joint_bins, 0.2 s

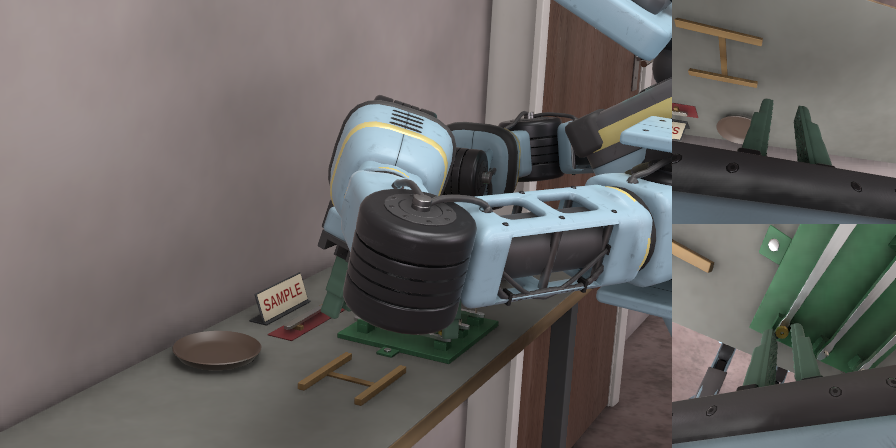R joints 111 6 -86 104 -99 95 55, 392 51 39, 0 -1 -100, 67 -74 0, 16. L joints 124 71 -81 137 -97 93 -115, 418 298 141, 29 4 -96, 0 100 4, 24. Torso joints 353. Base. Camera -168 1343 570, 48 -84 -27, -87 -50 3

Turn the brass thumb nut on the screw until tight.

128 128 128 128 128 128 124 59 128 128 128 128 128 128 128 55 128 128 128 128
